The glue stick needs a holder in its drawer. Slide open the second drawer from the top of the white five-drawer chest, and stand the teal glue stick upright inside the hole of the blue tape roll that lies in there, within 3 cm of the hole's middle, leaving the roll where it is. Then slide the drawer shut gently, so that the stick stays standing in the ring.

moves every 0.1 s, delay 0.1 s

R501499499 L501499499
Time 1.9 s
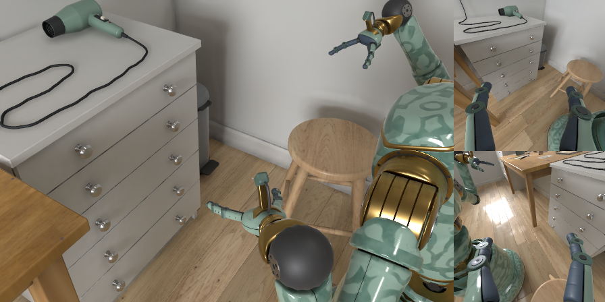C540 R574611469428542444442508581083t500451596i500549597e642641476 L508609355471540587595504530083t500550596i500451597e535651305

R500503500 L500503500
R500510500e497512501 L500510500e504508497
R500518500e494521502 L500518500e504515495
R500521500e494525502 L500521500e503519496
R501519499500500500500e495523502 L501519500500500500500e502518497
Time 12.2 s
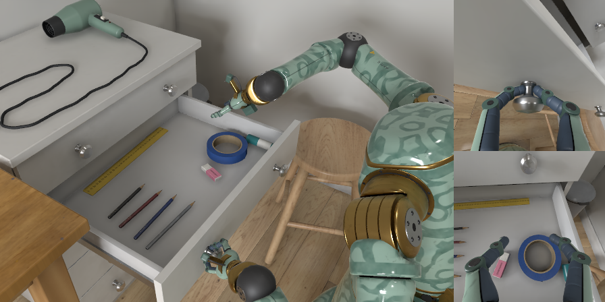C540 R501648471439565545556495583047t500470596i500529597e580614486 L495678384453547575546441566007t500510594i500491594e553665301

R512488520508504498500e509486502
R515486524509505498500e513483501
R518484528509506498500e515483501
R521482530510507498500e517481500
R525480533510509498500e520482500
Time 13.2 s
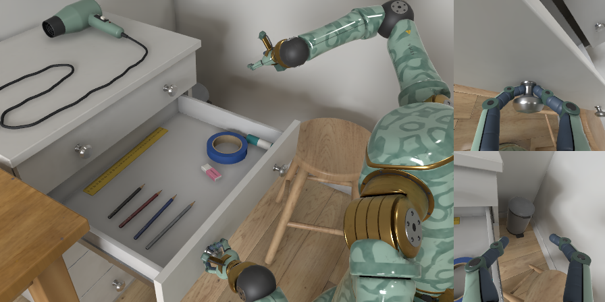C540 R528628504464550579575464556047t500470596i500529597e602595485 L495678384453547575546441566007t500510594i500491594e553665301

R549481531504514499500e535493496
R552485528502514499500e536497495
R553490524500514499500e536499494
R552495519499514499500e534503494
R550500515497512500500e533508494
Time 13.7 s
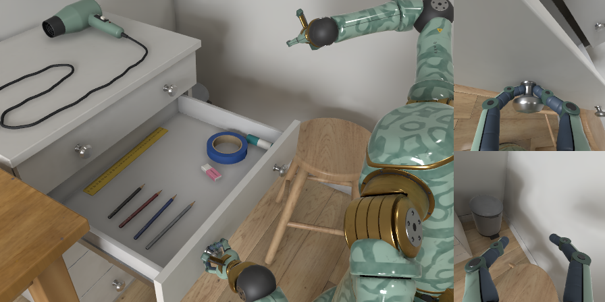C540 R559621520490547588586460532047t500470596i500529597e626592482 L495677384453547575547441566007t500510594i500491594e553665301

R547506511494511501500e532513495
R542511506492509501500e528516496
R535516501491507501500e524519497
R527520497490505501500
R519522493490502502500e516525500
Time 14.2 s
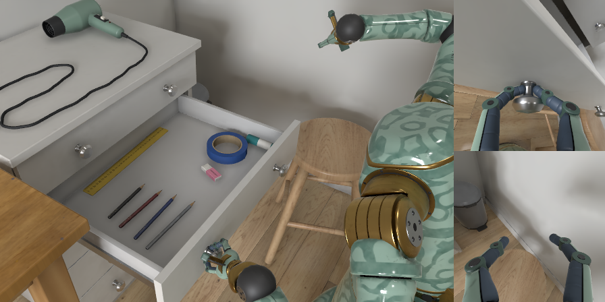C540 R579627522501558581591466524047t500470596i500529597e640600479 L495677384453547575547441566007t500510594i500491594e553665301

R511523489490499502500e511527502
R503523487489497501500e505528505
R496521484490495501500e498529507
R489519482491492501500e494527508
R485516480492490500500e491523509
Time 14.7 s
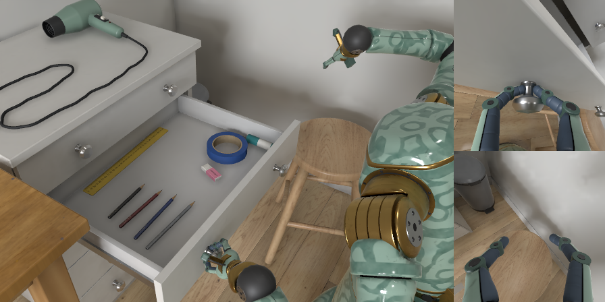C540 R579641514494574567590475537047t500470596i500529597e645616481 L495677384453547575546441566007t500510594i500491594e553665301

R482512479493489500500e487518510
R480508478495488499500
R479504477496487498500
R479501478498487497500e480508509 Le499499500
R480499479500487497500e481503509
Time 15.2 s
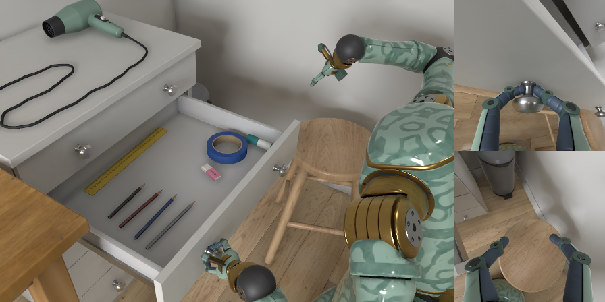C540 R568646503482580557578476558047t500470596i500529597e637624486 L495677384453547575546441566007t500509594i500491594e553665301

R481496478501487497500e481499509
R484496480502488496500e482497508
R487494482503489495500e483495507
R489493484504489496500e482493504
R491493486504490496500e487492504
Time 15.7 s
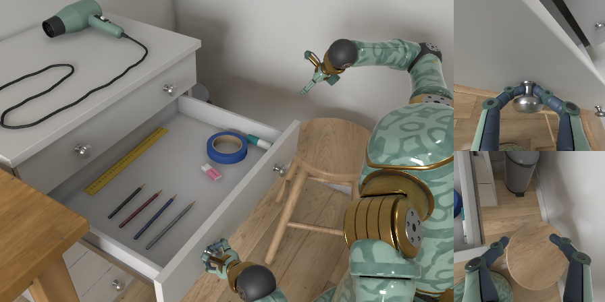C540 R559643493476580555562469572047t500470596i500529597e629623489 L495677384453547575546441566007t500510594i500491594e553665301

R493494488504492496500e486491503
R494494489505493496500e488491503
R496494491505494496500e488491502
R497494493504495496500e491492502
R498495494503496497500e493492500 Le500500500
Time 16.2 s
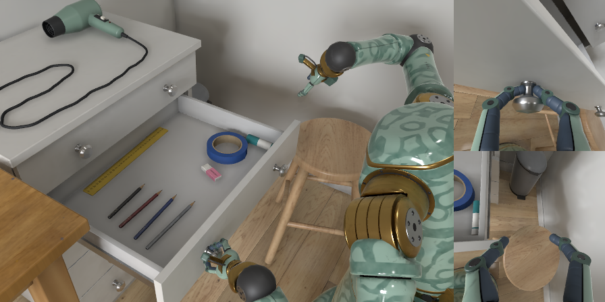C540 R556640488475577559549458577047t500470596i500529597e623618491 L495677384453547575546441566007t500510594i500491594e553665301

R499496495503497498500e495493500
R500496497503498498500e496495500
R500497498502498499500
hold
hold
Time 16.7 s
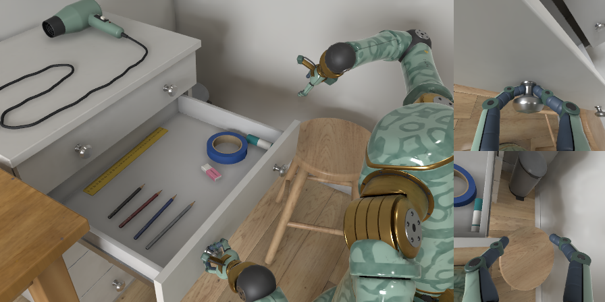C540 R555639486474575561543453577047t500470596i500529597e620615491 L495677384453547575546441566007t500510594i500491594e553666301

R501499499
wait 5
R501500499
hold
hold
R491504495500502497500t500501500i500498500 Lt500486492i500516494
R480510489501505493500t500511500i500489500
R471515485501507490500
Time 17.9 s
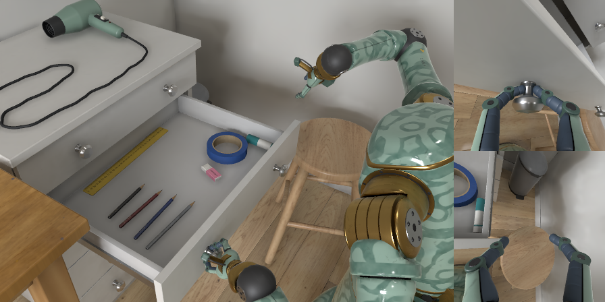C540 R552640484478576561543451576046t500471596i500528597e617614491 L495677384453547575546441566007t500509594i500491594e553666301

R465518482500509489500t500503500i500498499e435489491
R463520481500509488500t500507498i500489497e436484484
R463520481501509488500t500501500i500498500e438482476
R464521482501509488500t500509498i500488497e442483470
R467523483501509488500t500499501i500501501e447488466
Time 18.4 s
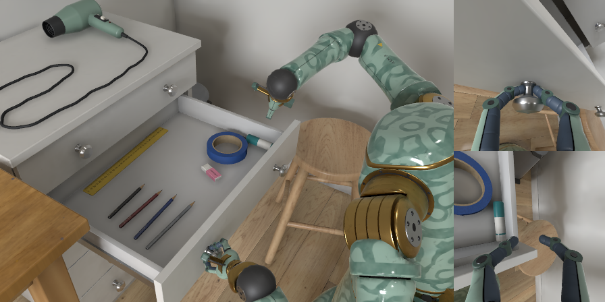C540 R531653474509577563543440567022t500483596i500515596e578605482 L495677384453547575546441566007t500509594i500491594e553665301

R477527489501508490500t500499501i500502501e457502471
R487531496502506491500e471515481
R497531501502504493500e481520490
R503529504502503495500e490518496
R505525505501502496500
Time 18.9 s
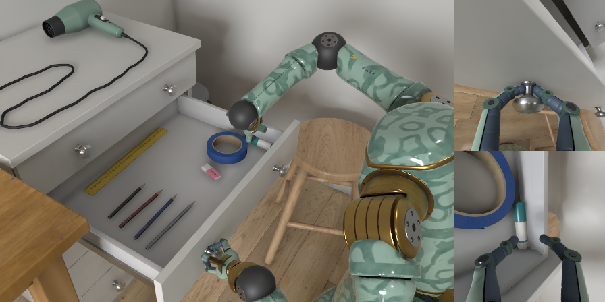C540 R525669472528572564540431560024t500482597i500517597e563611473 L495677384453547575546441566007t500509594i500492594e553665301

R505520504501502497500
R503511502
hold
hold
hold
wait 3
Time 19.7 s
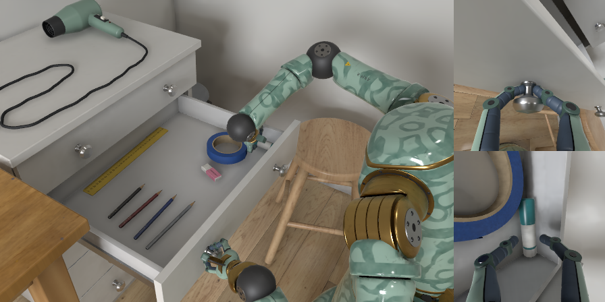C540 R526675473531570564539429559024t500482597i500517597e561614473 L495677384453547575546441566007t500509594i500492594e553665301

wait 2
R503503503
R505507506
R506509507
R505509507
R505509506
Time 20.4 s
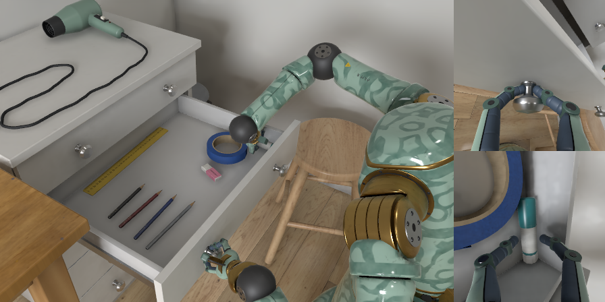C540 R528678476531570564539429559024t500482597i500517597e563616474 L495677384453547575546441566007t500509594i500492594e553665301

R505508505
R503504503
hold
hold
Rt500499500
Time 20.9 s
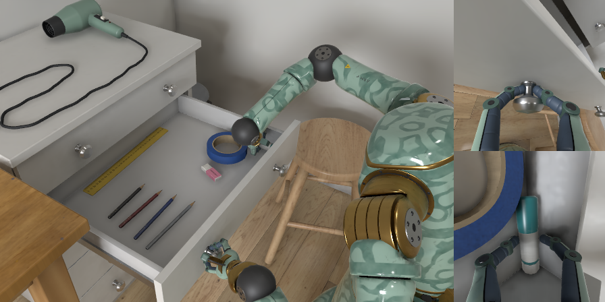C540 R529681478531570564539429559023t500483596i500517597e563618475 L495677384453547575546441566007t500509594i500492594e553665301

Rt500505500i500495500
hold
Rt500505500i500495500 Li500516492
Rt500502499i500496499
Rt500506498i500490496
Ri500489496
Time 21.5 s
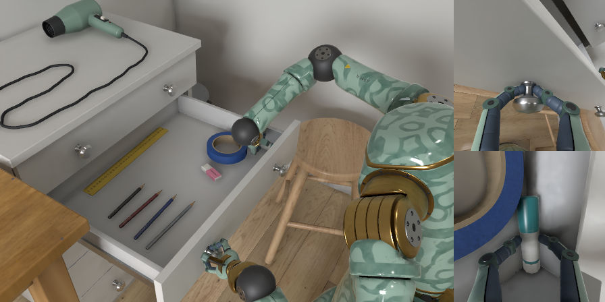C540 R529681478531570564539429559017t500486596i500514597e563618475 L495677384453547575546441566007t500509594i500492594e553665301

R501498500t500507498i500489496
R500495499
R500491499
R500487499498500501500t500506498i500494498
R499483499497500502500t500504499i500496499
